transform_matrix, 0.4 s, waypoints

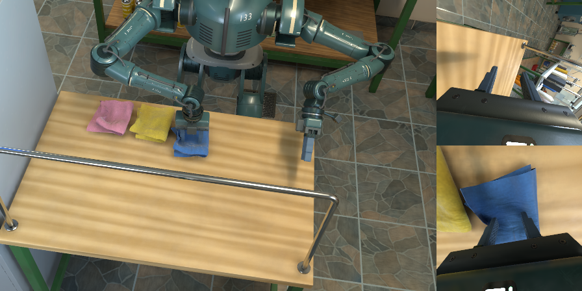R 388 -72 824, 0 0 -100, -8 100 0, 49. L 509 300 957, 76 -1 -65, 65 -1 76, 49. Base. Camera 1479 34 2210, -61 -1 -79, -10 99 7
right matrix: -0.997 -0.083 0.000 0.388 -0.083 0.997 0.000 -0.072 0.000 0.000 -1.000 0.824; gripper: 0.049
left matrix: 0.015 0.651 0.759 0.509 1.000 -0.009 -0.012 0.300 -0.001 0.759 -0.652 0.957; gripper: 0.049
base: 0.000 0.000 0.000

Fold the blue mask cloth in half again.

right matrix: -0.996 -0.084 0.000 0.388 -0.084 0.996 0.001 -0.072 -0.001 0.001 -1.000 0.821
